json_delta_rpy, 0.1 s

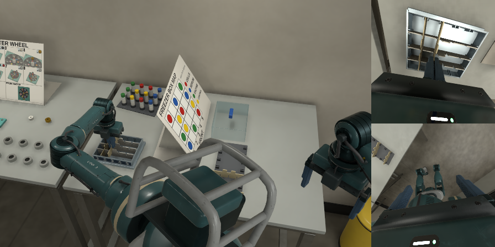R 328 -128 447, 0 0 -100, 0 -100 0, 110. L 242 708 63, 0 1 -100, 53 -85 -1, 1. Base. Camera -228 -261 1122, 50 54 -68, 72 -69 -2

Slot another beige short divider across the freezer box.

{"left": {"position": {"x": -0.1, "y": 0.0, "z": -2.7}, "grip": 0.00}}
